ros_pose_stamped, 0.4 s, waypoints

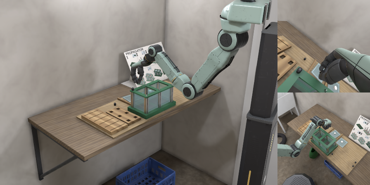R 708 -156 1055, 2 0 -100, 97 -23 2, 6, tips 20 44 149, 31 68 150, 8 69 150, -13 52 68. Base. Camera -345 1640 1913, 46 -79 -41, -86 -50 0
pose: {position: {x: 0.7077, y: -0.1562, z: 1.0547}, orientation: {x: 0.784, y: 0.620, z: 0.008, w: 0.005}}
gripper: {position: 0.0058}
thumb: {thumb_x: 0.0203, thumb_y: 0.0439, thumb_z: 0.1492}
index: {index_x: 0.0308, index_y: 0.0684, index_z: 0.1496}
middle: {middle_x: 0.0081, middle_y: 0.0692, middle_z: 0.1498}
ring: {ring_x: -0.0133, ring_y: 0.0519, ring_z: 0.0679}
base: {forward: 0.0000, left: 0.0000, turn_left: 0.000}

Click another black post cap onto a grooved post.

pose: {position: {x: 0.6667, y: -0.1871, z: 1.0696}, orientation: {x: 0.790, y: 0.613, z: 0.001, w: -0.001}}
gripper: {position: 0.0000}
thumb: {thumb_x: 0.0203, thumb_y: 0.0538, thumb_z: 0.1461}
index: {index_x: 0.0299, index_y: 0.0641, index_z: 0.1481}
middle: {middle_x: 0.0077, middle_y: 0.0625, middle_z: 0.1467}
ring: {ring_x: -0.0133, ring_y: 0.0520, ring_z: 0.0679}
base: {forward: 0.0004, left: 0.0000, turn_left: 0.000}
